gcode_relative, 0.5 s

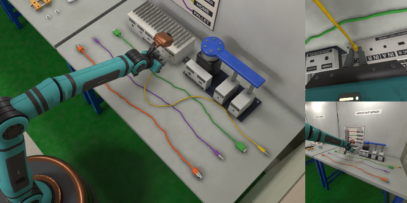R 935 74 63, 70 7 -71, -10 99 0, 13. Camera 430 -598 1261, 25 39 -89, 80 -59 -3

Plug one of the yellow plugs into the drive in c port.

G91 G1 X15.3 Y2.8 Z0.8 A0.0 B0.0 C-2.6 S0.0
